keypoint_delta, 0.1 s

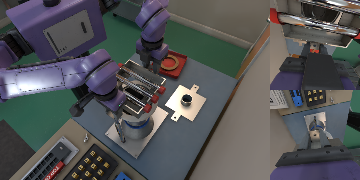R -98 506 249, 0 100 1, -80 -1 60, 32. L 31 506 418, 0 100 1, -80 0 60, 32. Base. Camera 823, -5 84 54, 100 6 0

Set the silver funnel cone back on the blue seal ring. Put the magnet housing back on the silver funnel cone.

R497502502494499506510500494 L498501503507500492492500505 B500500500
